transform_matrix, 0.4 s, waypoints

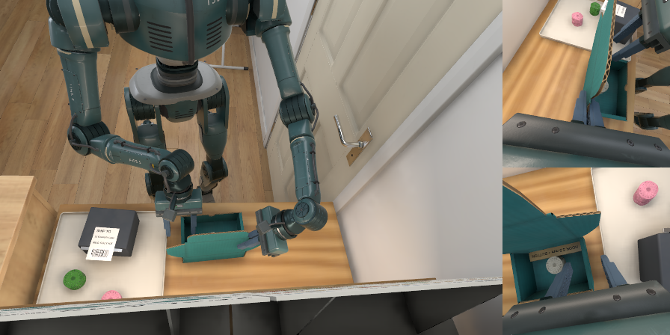R 471 -114 100, 39 -9 -92, -22 -98 0, 53. L 565 25 128, -14 -62 -77, -98 22 -1, 2. Base. Camera 763 -159 875, -46 32 -83, 36 92 16
right matrix: 0.897 -0.217 0.385 0.471 -0.199 -0.976 -0.086 -0.114 0.395 0.001 -0.919 0.100; gripper: 0.053
left matrix: -0.175 -0.975 -0.137 0.565 -0.750 0.222 -0.623 0.025 0.638 -0.006 -0.770 0.128; gripper: 0.002
base: 0.000 0.000 0.000

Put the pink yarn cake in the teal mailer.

right matrix: 0.918 -0.219 0.332 0.470 -0.206 -0.976 -0.074 -0.209 0.340 0.000 -0.940 0.111
left gripper: 0.000
